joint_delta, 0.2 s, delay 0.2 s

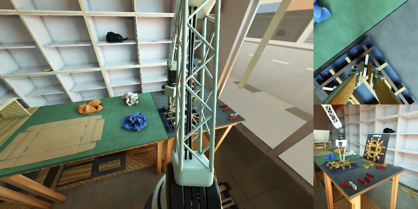R joints 50 29 122 0 28 -62, 425 -478 48, 0 0 -100, 19 -98 0, 15. Torso joints 28. Base. Camera 37 145 651, 52 -59 -61, -75 -66 0

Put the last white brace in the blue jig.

R520469486499545536497 B500500500
